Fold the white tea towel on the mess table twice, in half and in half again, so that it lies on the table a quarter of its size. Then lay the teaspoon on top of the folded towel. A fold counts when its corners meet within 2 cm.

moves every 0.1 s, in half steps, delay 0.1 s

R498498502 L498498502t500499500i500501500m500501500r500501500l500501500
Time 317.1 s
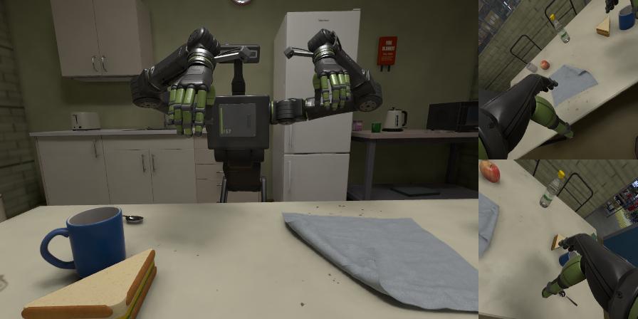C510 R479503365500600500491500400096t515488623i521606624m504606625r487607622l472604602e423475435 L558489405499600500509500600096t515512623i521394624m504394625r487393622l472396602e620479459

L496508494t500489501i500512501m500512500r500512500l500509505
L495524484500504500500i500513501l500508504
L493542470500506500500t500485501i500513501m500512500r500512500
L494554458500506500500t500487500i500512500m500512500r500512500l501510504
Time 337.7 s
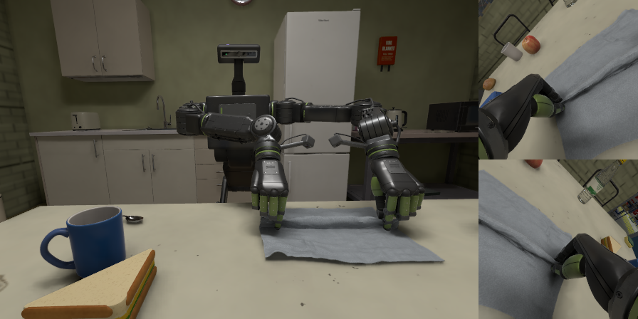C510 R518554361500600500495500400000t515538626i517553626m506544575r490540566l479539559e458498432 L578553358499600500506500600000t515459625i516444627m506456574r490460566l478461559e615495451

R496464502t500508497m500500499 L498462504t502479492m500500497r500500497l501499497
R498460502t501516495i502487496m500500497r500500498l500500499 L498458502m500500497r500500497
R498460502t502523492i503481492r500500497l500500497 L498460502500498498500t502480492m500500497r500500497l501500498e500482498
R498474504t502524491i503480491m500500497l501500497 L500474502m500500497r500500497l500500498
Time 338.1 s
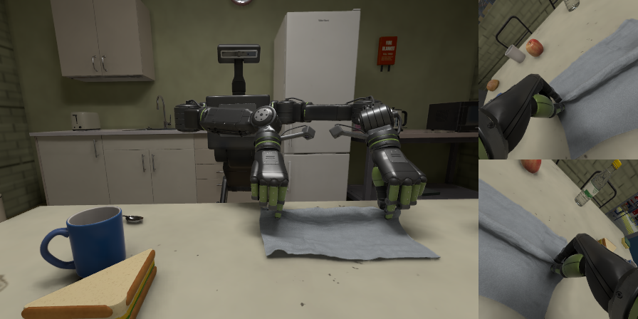C510 R518548361500600500495500400000t515537626i518551626m506544574r490540566l479540559e457495432 L578547358499600500506500600000t515459625i516445627m506456571r490460563l479460556e615493451

R498488502m500500497r500500497 L498488502500500500500m500500497r500500497l500500498
Rm500500497r500500497l501501498 Lm500500497l500500498
Rm500500497l500500498 Lm500500497r500499497l500499498
Rm500500497r500500497l500500498 Lm500500497l500499498
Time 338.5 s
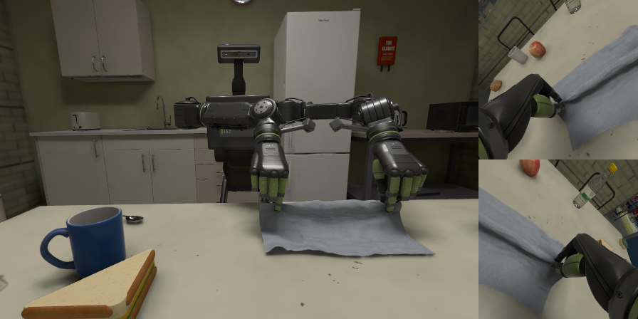C510 R518545361500600500495500400000t515539626i516552626m506544570r490540562l479540556e457494432 L578543358499600500505500600000t515459625i516445627m506456567r490460560l479460554e615491451

R498498504m500500497l500500498 Ll500499498
R498488508m500500497r500501497l500501498 L500486508m500499498r500499499
R497468516m500500497l500501498 L499466516r500499499l500499499
R499448528502500500500r500501498l500501498e488482498 L499446526502500500500
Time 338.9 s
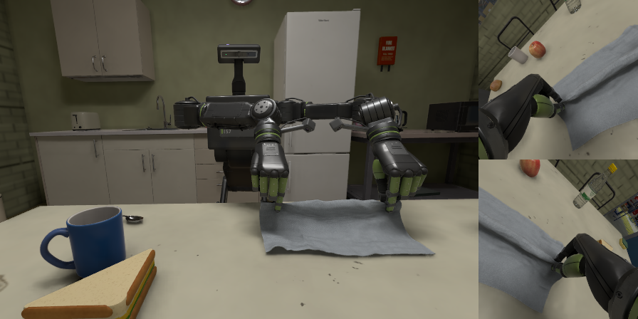C510 R518544361500600500495500400000t515539626i516552626m506544566r490540559l479540553e457493432 L578543359499600500505500600000t515459625i516445627m507456564r490459557l478459551e615491452

R499436538504500500500m500501498r500501498 L499434536r499499499
R498438548504500500500l500501499 L500436548504500500500
R498452558506500500500r499501499 L500450560506498498500r500499499
R498468564506498500500r499502499 L501466568506498498500
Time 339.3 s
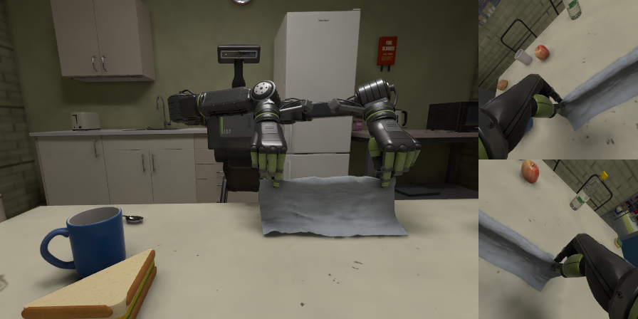C510 R518532369500600502495502400000t515539626i516552626m506545563r490542556l478541551e452488431 L579531366499600501506499600000t515459625i516445627m506455563r490458556l478458551e619488456

R499478568506498500500e478466501 L501478572506498500500
R499484572506498500500 L501482576506498500500
R499484572506498500500 L501484578506498500500
R499486572508498498500 L499486576506498500500
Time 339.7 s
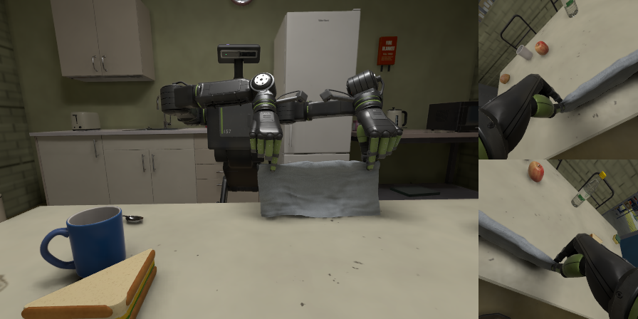C510 R519527385500600506496506400000t515539626i516552626m506545563r490543556l478542551e446481431 L579525384500600506504494600000t515459625i516445627m506455563r490457556l478458551e626487468

R497484572508498500500 L499484574508498500500
R497486570506498500500 L501484576508498500500
R499486570506498500500 L501486576506498500500
R499488572506498500500 L501488576506498500500
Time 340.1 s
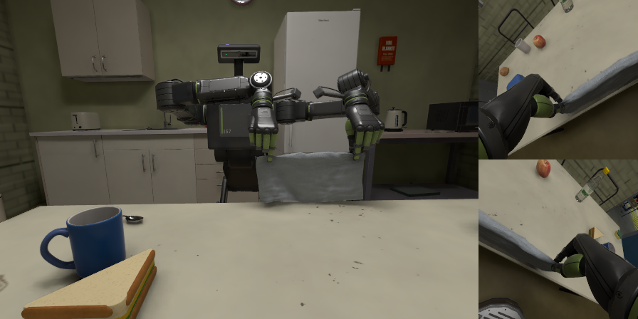C510 R519524401501599510498510401000t515539626i516552626m506545563r490543556l478542551e443479432 L579522401499599510502490599000t515459625i516445627m506455563r490457556l478458551e629488479

R499494572506498500500 L501492574508498500500
R500510562506498500500 L500508566
R498530546504498500500 L500532550
R499548530 L499550532
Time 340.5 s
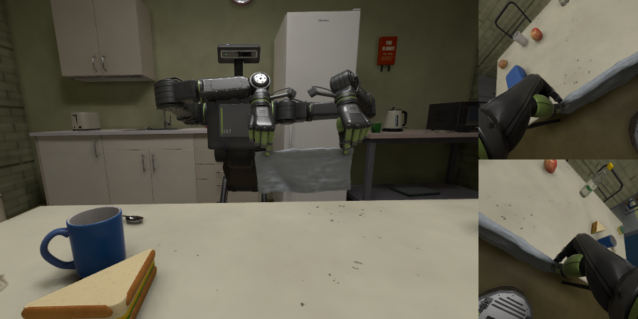C510 R519525415500599514499514401000t515539626i516552626m506545563r490543556l478542551e442480431 L580523415499599513501487599000t515459625i516445627m506455563r490457556l478458551e631489489

R497558514e504536496 L497558514
R498558494e502540496 L498554494
R497548472496500500500 L499546474498500500500
R498536456494500500500 L498538458494500500500
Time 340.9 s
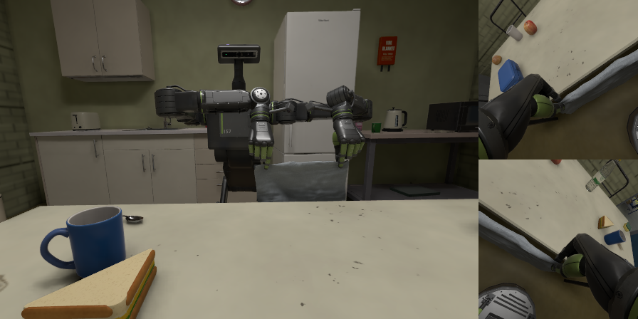C510 R519535417500599515500515401000t515539626i516552626m506545563r490543556l478542551e442486431 L580534417499599514501486599000t515459625i516445627m506455563r490457556l478458551e632490491

R498528448494500500500 L498530448494500500500
R498522442494500500500 L498520442494500500500
R498518440492500500500e504522498 L498516440492500500500
R498514438492500500500e506526498 L498516440492500500500e492500458
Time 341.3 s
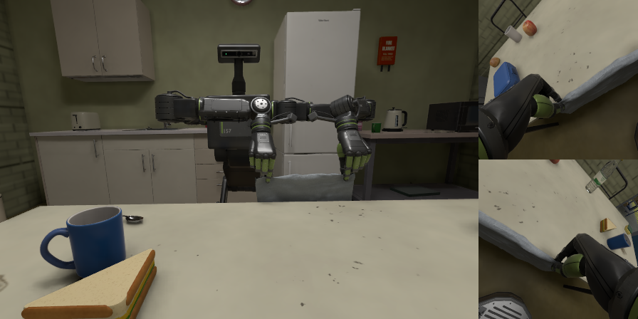C510 R519543406500599511499511401000t515539626i516552626m506545563r490543556l478542551e442489431 L580541406499599510501490599000t515459625i516445627m506455563r490457556l478458551e631490484

R498512436494500500500 L498512440494500500500e488496458
R498508434492500500500 L498508436492498500500e488496456
R498510436492500500500 L498512438492498500500e486502457
R498510436492500500500 L498510438494500500500e486502457
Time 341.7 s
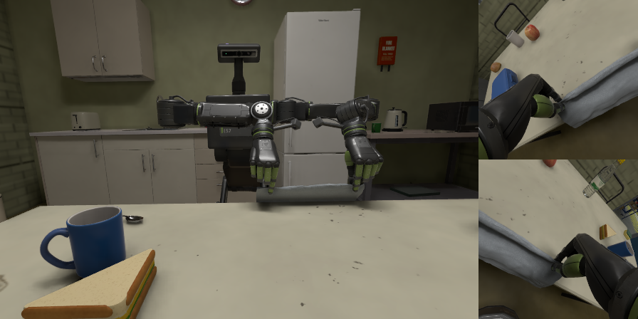C510 R519546392500600506499506400000t515539626i516552626m506545563r490543556l478542551e444493431 L579545392499600506501494600000t515459625i516445627m506455563r490457556l478458551e628490474

R498510436494500498500 L498510438494500500500e484502457
R498508440494500498500 L498508440492500500500e482502459
R498508450494500500500 L498510450
R500508458 L500510460
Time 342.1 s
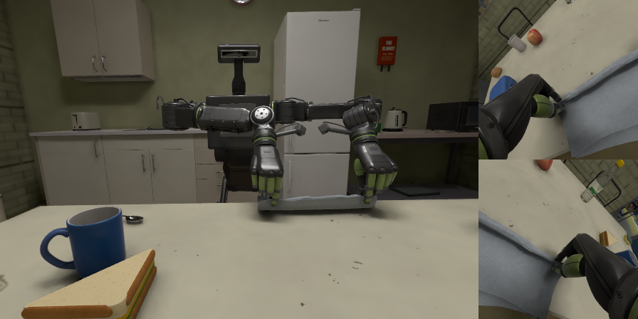C510 R519549377500600502499502400000t515539626i516552626m506545563r490543556l478542551e448495431 L579547378499600501500499600000t515459625i516445627m506455563r490457556l478458551e624491465

R499508464 L499510466498500500500
R499510470 L499510470
R497512472 L497510472
R497508480 L497506480
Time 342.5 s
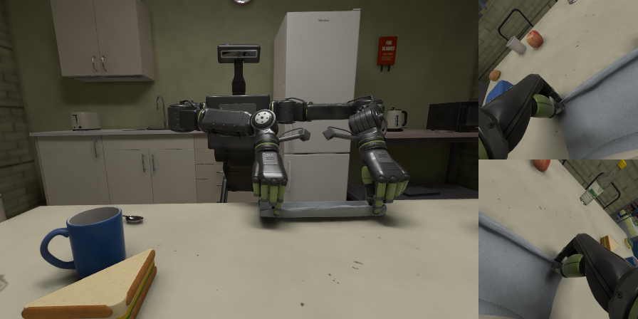C510 R519552369500600501499501400000t515539626i516552626m506545563r490543556l478542551e452496431 L579550369499600501501500600000t515459625i516445627m506455563r490457556l478458551e620492459

L498502492
hold
R500496504498500500500 L500496502498500498500
hold
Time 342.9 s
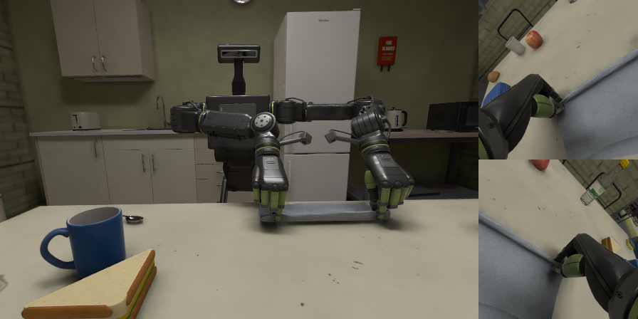C510 R519553366500600501499501400000t515539626i516552626m506545563r490543556l478542551e454497432 L579552366499600500501500600000t515459625i516445627m506455563r490457556l478458551e619492456

hold
L498498502
hold
R498496504
hold
R496496502
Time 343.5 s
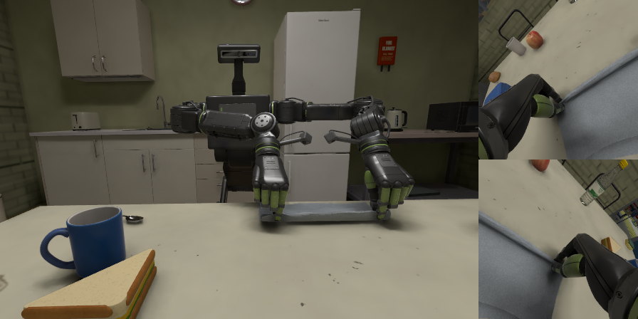C510 R519553366500600500499500400000t515539626i516552626m506545563r490543556l478542551e454497432 L579552366500600500501500600000t515459625i516445627m506455563r490457556l478458551e619492456

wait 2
Rt502522492i504479491
Rt501514495i502487495m500500502r500499502l500499501 Lt501491496i502511496m500500502r500501502l500501501
Rt501499498i500503499m500499507r500499503l501499503 Lt500511500i500491500m500501507r500502506l501502505
Rt501489499i499513500m500500508r500498508l501497506 Lt500525500i499476500m500501506
